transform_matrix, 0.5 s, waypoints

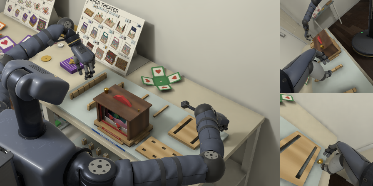R 694 -294 868, 5 -1 -100, 99 -11 5, 28, tips 15 25 124, 24 68 126, 6 68 126, -10 40 66, -22 39 60. L 582 289 992, 0 0 -100, 12 99 0, 27, tips 15 -26 125, 24 -68 126, 6 -68 126, -10 -41 66, -21 -39 60. Base. Camera -488 -757 2066, 64 45 -62, 57 -82 -1
right matrix: 0.109 0.993 0.045 0.694 0.994 -0.109 -0.009 -0.294 -0.004 0.046 -0.999 0.868; gripper: 0.028; thumb: 0.015 0.025 0.124; index: 0.024 0.068 0.126; middle: 0.006 0.068 0.126; ring: -0.010 0.040 0.066; little: -0.022 0.039 0.060
left matrix: -0.993 0.118 0.001 0.582 0.118 0.993 -0.004 0.289 -0.001 -0.004 -1.000 0.992; gripper: 0.027; thumb: 0.015 -0.026 0.125; index: 0.024 -0.068 0.126; middle: 0.006 -0.068 0.126; ring: -0.010 -0.041 0.066; little: -0.021 -0.039 0.060
base: 0.000 0.000 0.000

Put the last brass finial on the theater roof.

right matrix: 0.119 0.991 0.055 0.691 0.993 -0.118 -0.005 -0.290 0.001 0.055 -0.998 0.840; gripper: 0.029; index: 0.024 0.069 0.125; middle: 0.006 0.069 0.126; little: -0.021 0.039 0.060
left matrix: -0.993 0.118 0.000 0.581 0.118 0.993 -0.004 0.289 -0.001 -0.004 -1.000 0.992; gripper: 0.028; ring: -0.010 -0.041 0.065
